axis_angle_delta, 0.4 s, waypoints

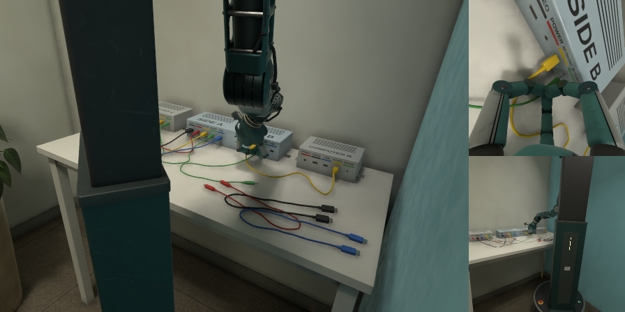R 331 349 36, 44 32 -84, 85 -44 28, 1, tips 0 -10 137, 5 3 134, -9 5 137. Base. Camera -135 -453 454, 39 82 -43, 91 -40 5

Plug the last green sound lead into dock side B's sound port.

position: 0.8 0.5 0.0; rotation: 0.88 -0.45 -0.15 0.1; gripper: 0.0; thumb: 0.0 0.8 -0.6; index: -0.4 -0.2 -0.2; middle: 0.9 -0.5 -0.7
base: 0.0 0.0 0.0
